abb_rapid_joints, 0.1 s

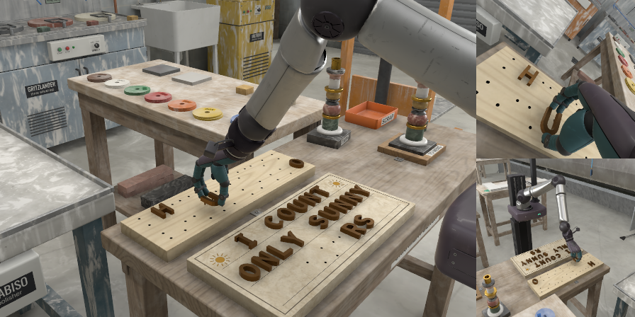R joints -36 65 -36 88 108 19 -78, 658 123 73, 0 1 -100, 100 8 0, 41, tips 15 18 125, 24 73 125, 6 73 125, -10 41 58, -21 41 52. Torso joints 766. Base. Camera -52 713 601, 66 -62 -43, -68 -73 1
MoveAbsJ [-36.2,64.7,-36.2,88.2,108.4,18.5,-78.1], vmax, fine, tool0;
g_MoveTo 40.6;
Set_thumb [15.2,17.5,124.5];
Set_index [23.7,73.0,125.3];
Set_middle [6.5,73.2,125.3];
Set_ring [-9.6,41.0,57.7];
Set_little [-21.4,40.5,52.4];
Set_torso [766.1];
Set_base [0.0,0.0,0.0];

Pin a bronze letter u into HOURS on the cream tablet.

MoveAbsJ [-42.2,63.5,-42.7,101.8,126.3,26.5,-94.5], vmax, fine, tool0;
g_MoveTo 26.1;
Set_thumb [16.0,29.3,122.8];
Set_index [23.1,67.0,124.3];
Set_middle [6.3,68.3,123.8];
Set_ring [-9.7,41.5,56.7];
Set_little [-21.2,40.9,51.6];
Set_base [-0.1,0.0,0.0];
